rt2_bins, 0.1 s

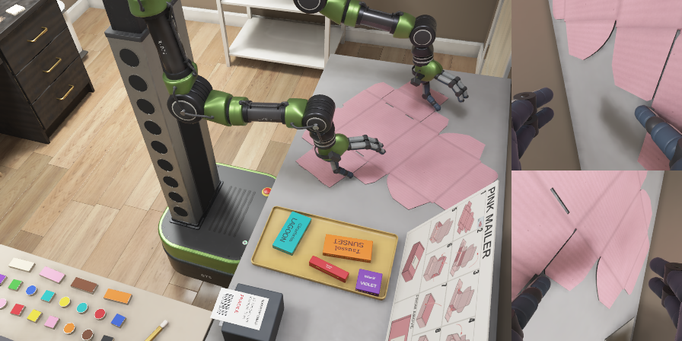R 574 -136 61, 69 32 -64, 58 28 76, 106, tips 0 -60 147, 12 64 146, -12 64 146. L 769 187 53, 69 -33 -64, -57 28 -77, 87, tips 0 50 146, 12 -54 147, -12 -54 147. Base. Camera 698 -1079 1096, -29 60 -75, 93 34 -9

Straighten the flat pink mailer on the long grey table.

0 125 128 128 128 128 131 22 128 128 128 128 128 128 128 128 128 117 131 128 128 128 124 62 128 130 128 128 128 128 128 128 128 128 128 128
